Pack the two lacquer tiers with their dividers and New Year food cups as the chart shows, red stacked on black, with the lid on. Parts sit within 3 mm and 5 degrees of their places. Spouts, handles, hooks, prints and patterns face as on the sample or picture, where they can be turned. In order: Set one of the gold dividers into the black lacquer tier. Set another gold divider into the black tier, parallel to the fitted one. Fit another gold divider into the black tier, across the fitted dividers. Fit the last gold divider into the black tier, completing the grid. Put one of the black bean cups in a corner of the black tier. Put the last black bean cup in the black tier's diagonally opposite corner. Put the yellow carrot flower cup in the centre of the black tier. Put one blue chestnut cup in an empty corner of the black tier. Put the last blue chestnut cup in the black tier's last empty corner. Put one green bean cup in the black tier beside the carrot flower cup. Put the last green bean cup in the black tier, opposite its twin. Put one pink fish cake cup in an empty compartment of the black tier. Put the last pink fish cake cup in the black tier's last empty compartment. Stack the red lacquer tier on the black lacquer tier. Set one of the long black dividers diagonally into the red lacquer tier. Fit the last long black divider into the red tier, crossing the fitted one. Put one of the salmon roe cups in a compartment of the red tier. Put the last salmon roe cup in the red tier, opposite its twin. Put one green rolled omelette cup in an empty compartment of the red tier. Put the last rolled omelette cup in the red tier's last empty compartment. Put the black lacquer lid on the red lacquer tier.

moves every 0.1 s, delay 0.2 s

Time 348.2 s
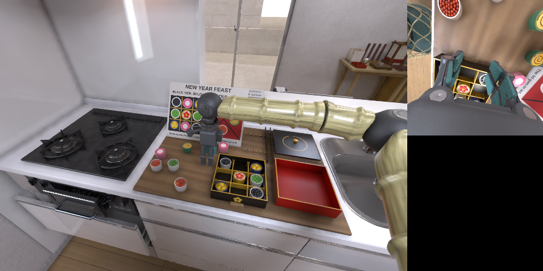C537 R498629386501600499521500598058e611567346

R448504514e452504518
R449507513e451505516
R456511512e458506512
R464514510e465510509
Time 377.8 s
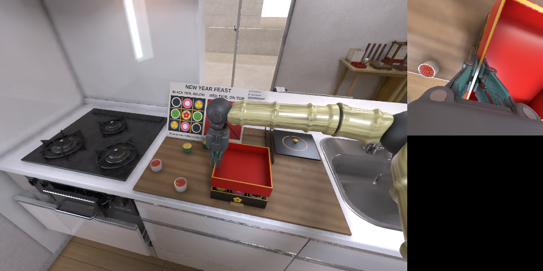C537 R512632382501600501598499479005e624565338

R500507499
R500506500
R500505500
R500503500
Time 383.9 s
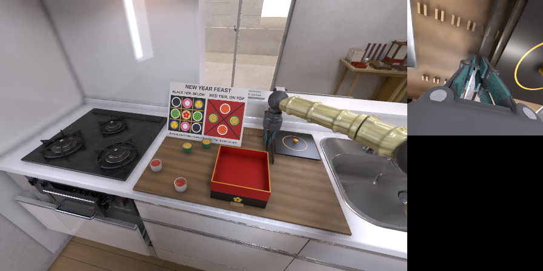C537 R582650437500600500598500479005e636577330

hold
hold
R500494500
R501487500e502497498
R500477499500502500500e502492498
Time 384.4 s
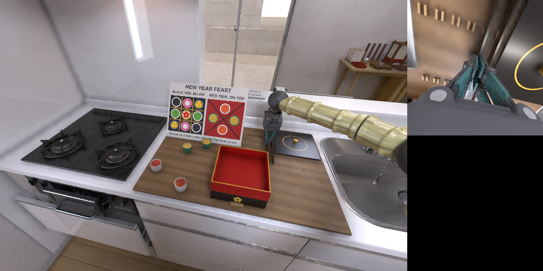C537 R582649437500600500598500479003e636577330

R499469498500505500500e502487498
R496459496500507500500e502482498
R493452493499508500500e502480497
R490451487499510500500
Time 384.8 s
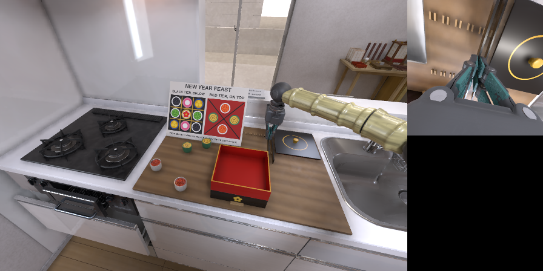C537 R582636436500600501596500472003e638571329

R486455482499511500500
R482460476499512500500
R477465470498512501500
R473473466498512501500
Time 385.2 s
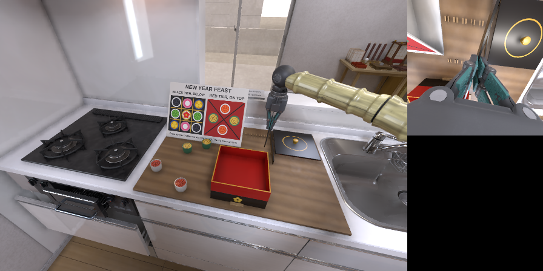C537 R576616429500600500590500457003e640562326

R471481463499512501500
R470488460499512501500e508496492
R469494458499511501500
R468499459498510501500
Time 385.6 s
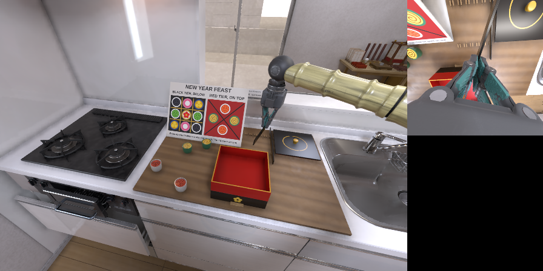C537 R566607415500600500582500443003e643557323

R468501459498510501500
R468504458499510501500
R468506458499511501500e502501498
R469511460498511501500e501503500
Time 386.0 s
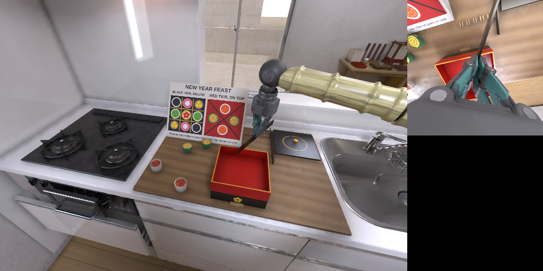C537 R551607395499600499571500430003e646555319

R471516463498511501500e499504502
R476522470499510501500e498506503
R483525479499508501500e499509503
R491521489499505501500e499510503
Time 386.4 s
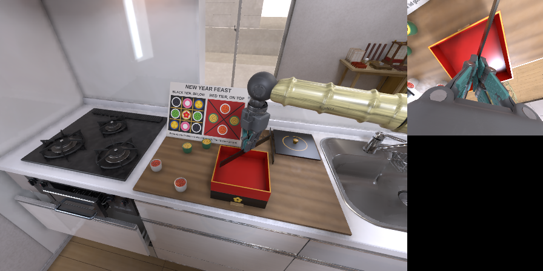C537 R539613379498600499558500419003e646556320

R497515496500503500500
R499508499500501500500
hold
hold
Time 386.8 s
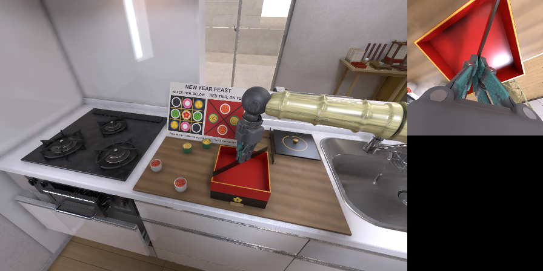C537 R537620376497600498554500416003e645559321

hold
R501501500
R501503500
R501506500499500501500
R501508500499500502500
R501507501500500501500
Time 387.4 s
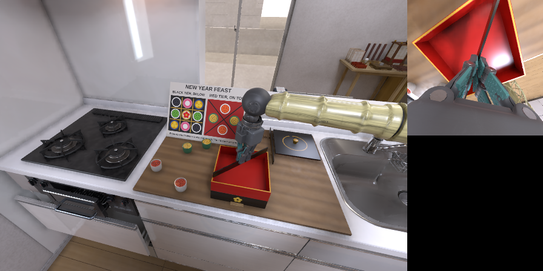C537 R537621376497600498554500416003e646560321

R501505501501500499500
R500505500502500497500
R499506500502500497500
R498508500502500497500
